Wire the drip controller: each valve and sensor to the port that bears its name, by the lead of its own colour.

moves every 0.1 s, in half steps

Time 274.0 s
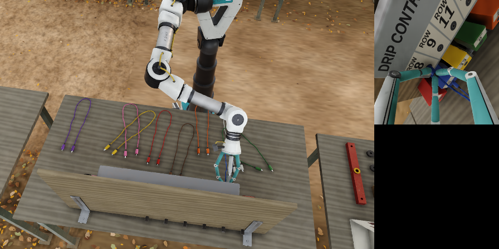C558 R555798363492572431508570571011t500479700i508500697m493500697e481733458

Rt500503499i510511503m489511503
Ri512513504m487513504
Rt500503499i513514504m486514504
Ri505504501m495504501
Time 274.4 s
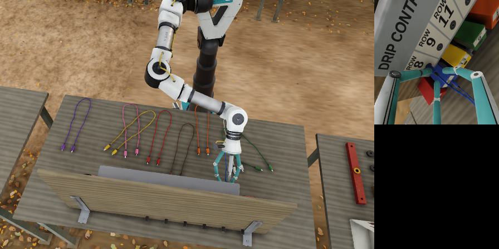C558 R555798364492572431508570571031t500481700i520513700m480513700e481733458

R501494507i498498499m502498499
R502488516m504496499
R505478535i497497500
R506470556
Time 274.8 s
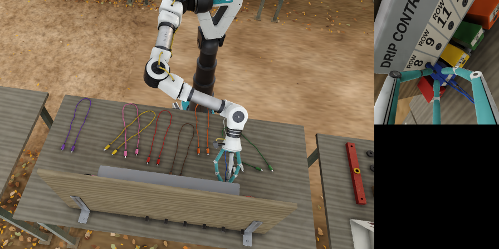C558 R555796367492572431508570571024t500482699i516510700m484510699e480732458

R508468581t500499500
R508468603
R506476620e465494507
R505484632
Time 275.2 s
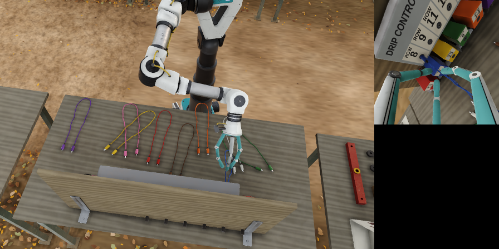C558 R556792384493571430508570571024t500481699i516509700m484509699e475731459

R501496634
R498506636
R487516632
R471524628
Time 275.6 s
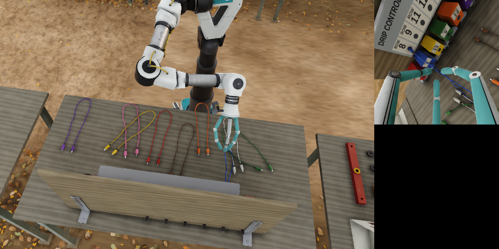C558 R555793406493571430508570571024t500481699i516509700m484509699e471734461

R452532617
R434540603
R416548587500502500500
R402552570e408516548
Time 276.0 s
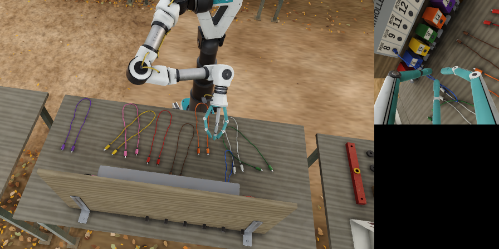C558 R544800423492571430508570571024t500481699i516509700m484509699e461739466

R394554556
R389554547
R386556539
R385554535
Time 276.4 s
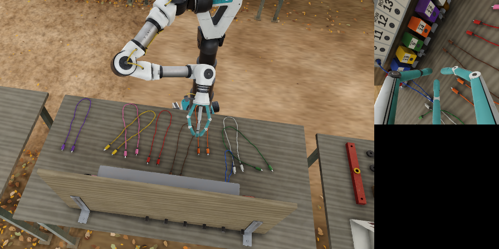C558 R524810431492571430508570571024t500481699i516509700m484509699e444741476

R385556532498500501500
R385556532
R387558531
R387562525
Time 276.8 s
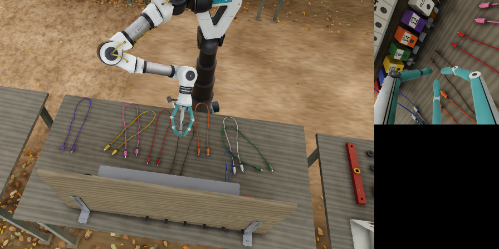C558 R505820436492571430508571570024t500481699i516509700m484509699e428739491

R392566519
R401572510e447474565
R420570499
R444566488
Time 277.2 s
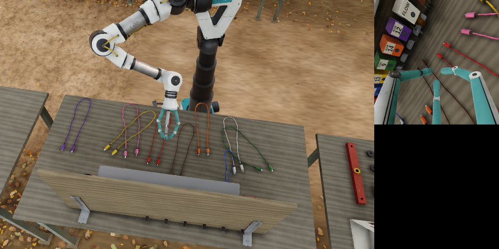C558 R488832437492571430508571570024t500481699i516509700m484509699e419736502

R468550485
hold
hold
hold
hold
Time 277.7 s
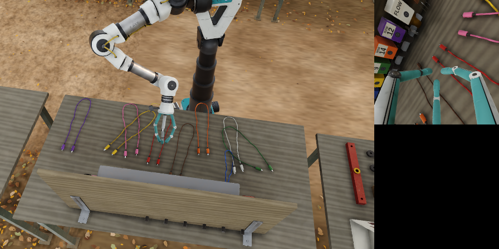C558 R485837435492571430508571570024t500481699i516509700m484509699e418737503

R501498502
R500500497t500502500i497498500m502499500
R497506480500502500500t500504500i495497500m504497500
R492516461500504500500t500504500
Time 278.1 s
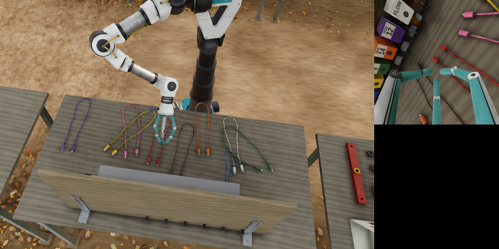C558 R485838433492571430509571570018t500484699i512507700m486508699e418737502

R486526440t500501500i498499499m501499500
R482534432500506500500t500510497i486492495m513493495
R483544437t500502500i500499500m501500500
R487550449499504498500t500507498i491495497m510495497
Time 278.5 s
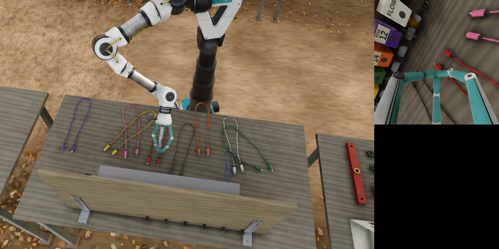C558 R482845422490571430511571570004t500490698i506503698m493504698e421739499

R492550468t500496502i506504502m495503502
R495546481e521518481
R500536490m495503502e517516486
R501526494e513510490
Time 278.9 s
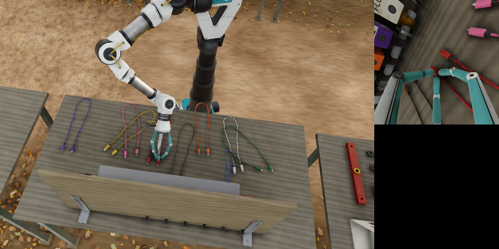C558 R481852418489571430511571570012t500487700i510506699m489506699e425742495

R502514499
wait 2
Ri501502501
Rt500501500m499502501
Ri501503501m499503501
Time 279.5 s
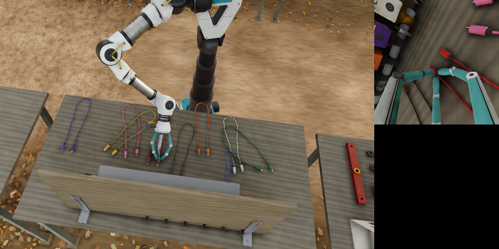C558 R481854418490570430511571570011t500487700i511505699m490505699e426743495

Rt500488500i478490490m521490490
Rt500486499m522489489
Rt500487499m520491491
Rt500499499i482498493m518498493
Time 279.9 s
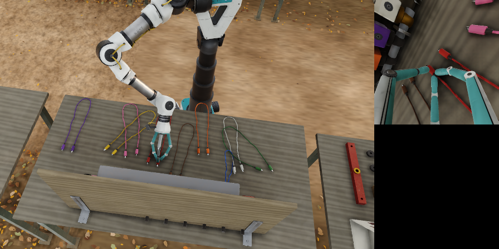C558 R481854418490571430511571570016t500473699i507498696m493498696e426743495

Rt500505501i483500494m518500494
Rt500506501
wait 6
R501496502
hold
hold
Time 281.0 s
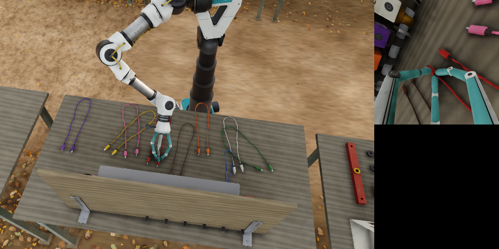C558 R481854418490571430511571570011t500479700i508499697m493499697e426743495

R503478500
R506458498
R513434494
R524416489
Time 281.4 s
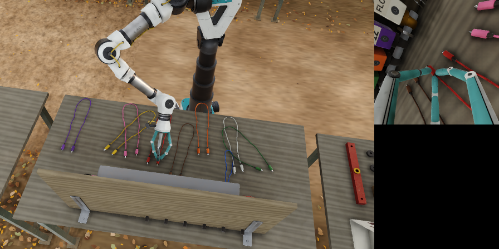C558 R481849417490571430511571570011t500479700i508499697m493499697e424741496

R537402479
R552392469
R566394461
R576398455500498503500e525472457
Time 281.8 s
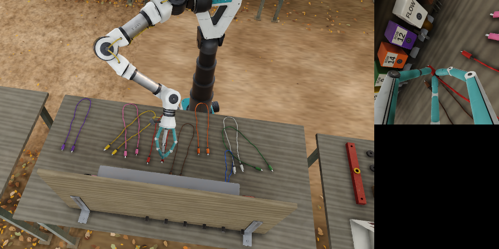C558 R489832412490571430512571570011t500479700i508499697m493500697e424736494

R583406450
R589408445
R591414444
R593416444500498500500
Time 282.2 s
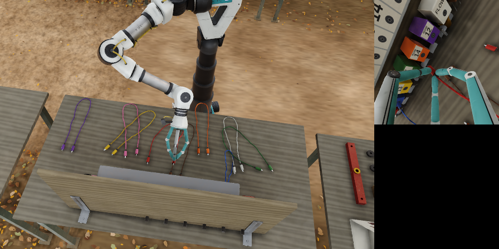C558 R503817403490571430510571570011t500479700i508499697m493500697e432732484

R592418440
R590420436498498501500
R585426427498498501500
R576436422
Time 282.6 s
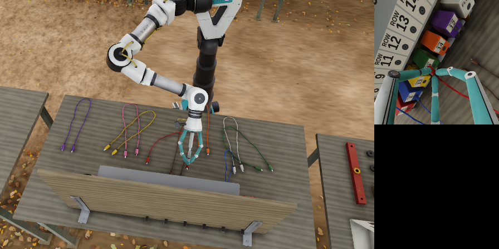C558 R518804391490571430509571570011t500479700i508499697m493500697e443729473

R562450420e559476458
R546464423
R526480433
R513492449
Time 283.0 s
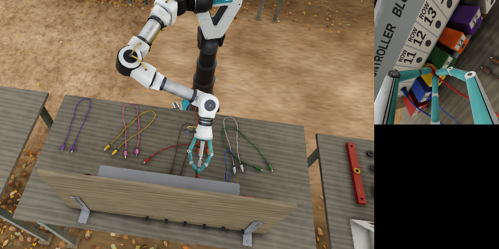C558 R526797378490571430509571570011t500479700i508499697m493500697e453726467

R504498469
hold
hold
hold
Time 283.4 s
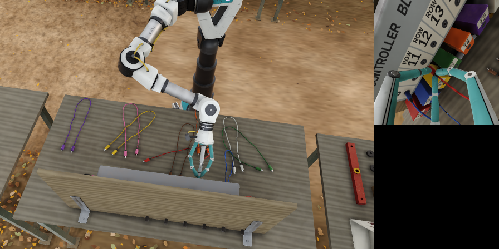C558 R527798373490571430509571570011t500479700i508499697m493500697e455726466

hold
hold
hold
R501496494500498500500
R500496487502498499500
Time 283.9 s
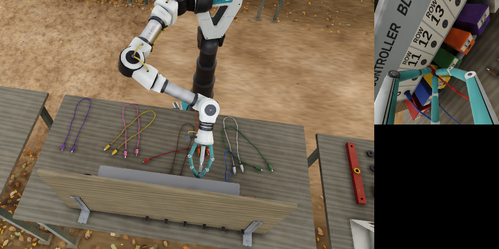C558 R527798373491571430508571570011t500479700i508499697m493500697e455726466

R498496481
R499498480
R501496482
R499494483
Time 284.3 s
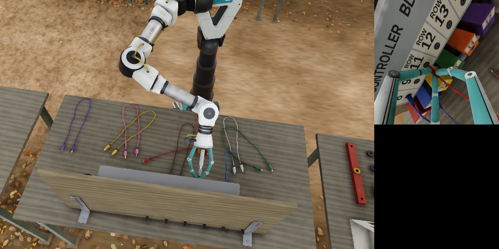C558 R526798369491571430508570571011t500479700i508499697m493500697e456726465

R498492484
R496490482
R495490478500500500500
R496490475
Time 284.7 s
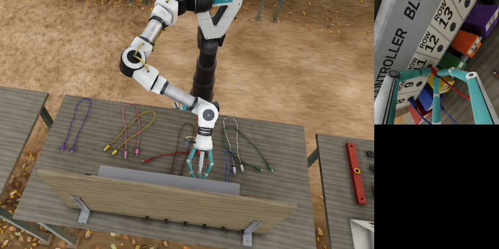C558 R526797367492572431508570571013t500479700i508504697m493504697e456726465

R495490474
R494488469
R492488468t500501500
R493490472i482491493m517490493
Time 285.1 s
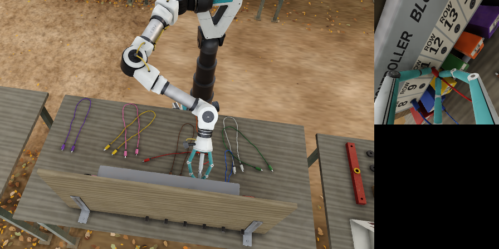C558 R525796364492572431508569572017t500479700i508510697m493510698e457725464

R490492475m518489493
R493494478i483488493
R494500487
R498504497
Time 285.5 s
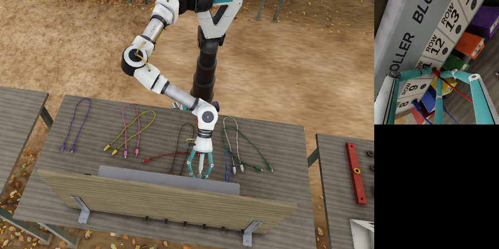C558 R525795364492572431508569572019t500480700i507511697m492512698e458725464

R499508506
R500510510
R502508516
R504508518
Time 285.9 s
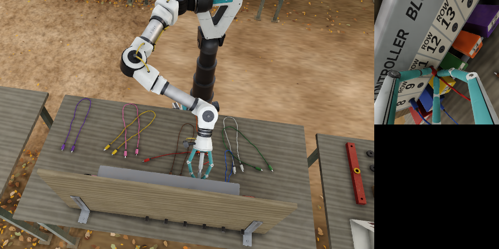C558 R525797366492572431509570571011t500480700i507503697m492503697e457726465

R504504515m518494493
Ri483498494m518498494
Ri483500494
hold
hold
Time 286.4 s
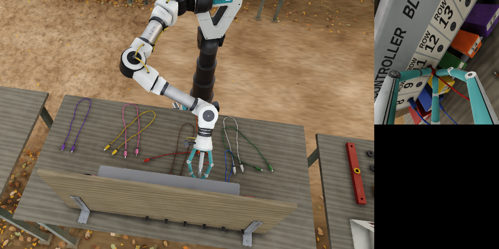C558 R526797366491571430509570571011t500480700i507500697m492501697e456726465

Rt500502499i511511503m490510502
Rt500502500i512512504m488512503
Ri513513504m487513503
Ri505503501m495503501
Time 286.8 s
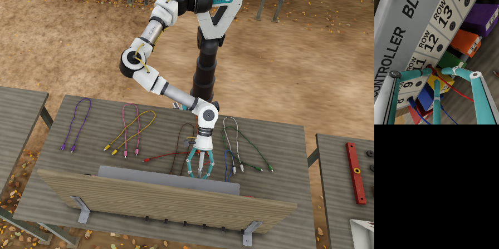C558 R526798367491571430509570571029t500481700i518512700m482512700e456726465

R503496510i499498500m501498500
R505488519i497496499m503496499
R505478539
R506468559e475480510
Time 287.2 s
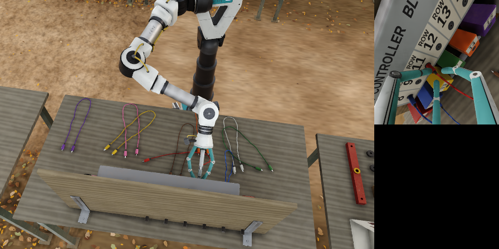C558 R526796370492571430508570571026t500482700i517509700m483509699e455726465

R506466585500504500500i499500500m501500500e472482512
R507468609500514500500
R507478627501524502500
R506492636501534502500
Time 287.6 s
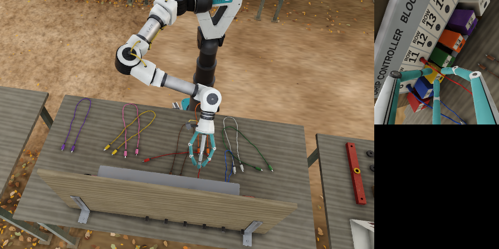C558 R527792386487571431513570570025t500482700i516509700m484509699e452724467

R500510632500542503500
R487528622498546501500
R472542606498548501500e528540493
R457556588500550500500
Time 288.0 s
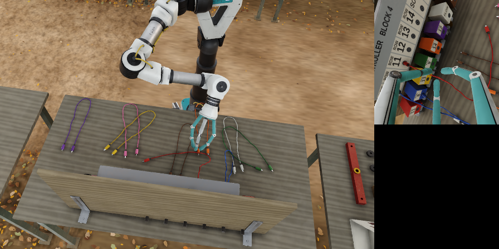C558 R524795407471571436529571564025t500482700i516509700m484509699e456729465

R448564569501550502500
R440570553501550502500
R433574541501548502500
R427578530498548501500
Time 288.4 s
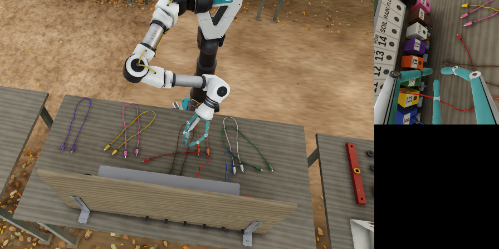C558 R513807418454571447546570554025t500482700i516509700m484509699e458737466

R422582524498548501500
R416588520498548501500
R416592513500544500500
R418592509500540500500e482530522
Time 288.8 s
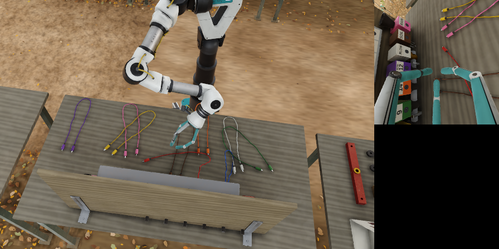C558 R498822422440570462559571538025t500482700i516509700m484509699e456745470

R426586503500530500500
R439574497500520500500
R458554498500512500500
R478528497
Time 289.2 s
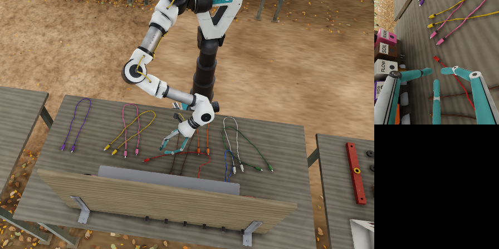C558 R486836422435570471564571529025t500482700i516509700m484509699e455749473

hold
hold
hold
R482506496t500504500i497498500m502499500
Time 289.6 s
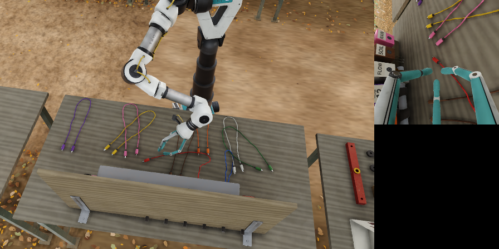C558 R485837422435571472564571529024t500482700i516509700m484509699e454750473

R461516493t500506500i495497500m504498500
R439528487m504498500
R432536485499498498500t500502500i498499500m501499500
R439544484i499499500m502499500
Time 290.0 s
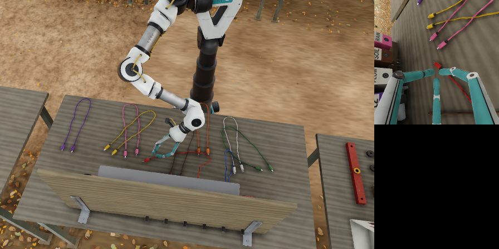C558 R475842420435571471565571529014t500487700i511507700m487507699e450750476

R452550487
R470550491
R481546495
R492536499
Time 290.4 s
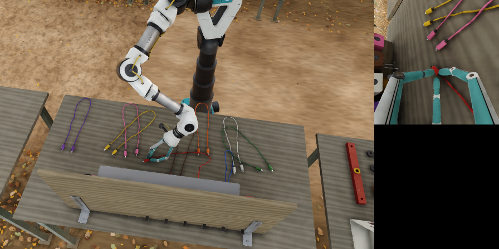C558 R470851418436571471565571529013t500487700i511506700m489507699e449752478

R496524501
R498512501
hold
R500502503i500501500
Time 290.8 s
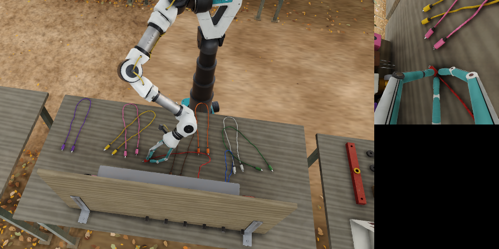C558 R469853417436571471565571529012t500487700i511505699m489505699e449753478

Ri500502500
hold
Rm499502501
Rt500485500i478490490m522489490
Rt500487498m523488489
Rt500486499m520490490
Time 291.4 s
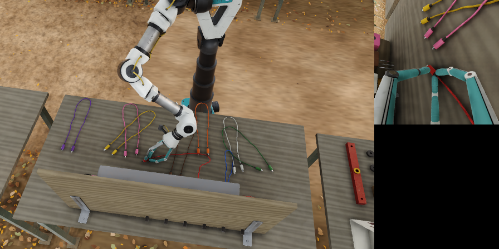C558 R469854417436571471565571529014t500475699i508498697m493498696e449754478

Rt500499500i482498493m519498493
Rt500504501i482500494m518500494
hold
hold
